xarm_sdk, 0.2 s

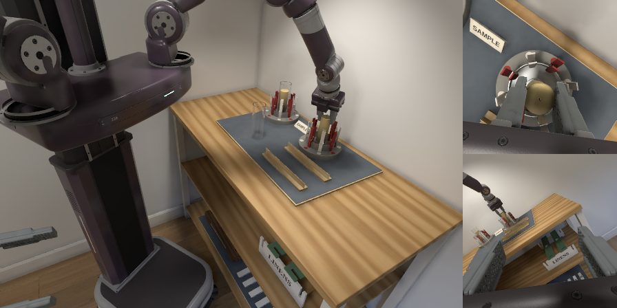R 259 -345 1019, 60 79 -7, 72 -58 -38, 94. L 466 524 959, 5 42 -91, 99 -11 0, 35. Base. Camera 625 -408 1408, -42 70 -57, 85 52 2
right.set_servo_cartesian([258.9, -345.5, 1019.0, -100.5, -67.3, -27.6])
right.set_gripper_position(850)
left.set_servo_cartesian([466.2, 524.2, 958.9, 179.9, -24.9, 83.6])
left.set_gripper_position(314)
base.move(0.0, 0.0, 0.0)

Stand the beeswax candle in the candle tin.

right.set_servo_cartesian([259.0, -345.3, 1019.0, -100.4, -67.4, -27.7])
left.set_servo_cartesian([465.9, 524.2, 954.1, 179.8, -24.8, 83.6])
left.set_gripper_position(227)
